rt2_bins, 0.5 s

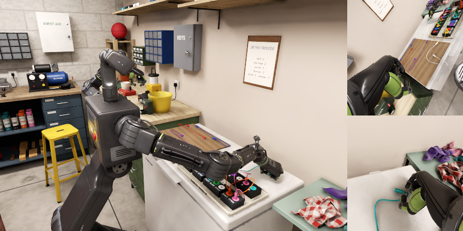R 695 -354 17, 30 29 -91, 70 -71 0, 11, tips 17 28 107, 18 65 108, 6 44 74, -10 40 66, -22 39 60. L 302 399 367, -1 0 -100, -87 50 0, 12, tips 18 -28 106, 18 -66 108, 7 -44 74, -10 -40 66, -22 -39 59. Base. Camera -212 -937 686, 47 81 -34, 86 -50 0

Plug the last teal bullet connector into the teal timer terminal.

0 135 133 113 128 128 138 224 128 128 128 128 128 128 128 128 128 128 128 128 128 128 128 128 128 128 128 128 128 224 128 128 128 128 128 128 128 128 128 128 128 128 128 128 128 128 128 128
